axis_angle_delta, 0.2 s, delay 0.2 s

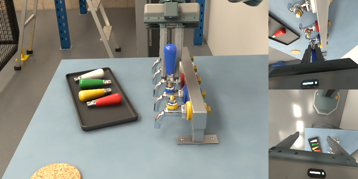R 478 -212 360, 0 0 -100, 0 100 0, 128. L 845 65 115, 64 0 -77, 3 100 2, 18. Camera 1564 73 471, -87 -11 -48, -11 99 -4

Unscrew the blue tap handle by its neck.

right position: 0.0 -0.1 0.0; rotation: -0.20 -0.97 -0.17 0.1
left position: 0.1 -0.8 0.2; rotation: -0.03 -0.02 1.00 42.0; gripper: 0.8
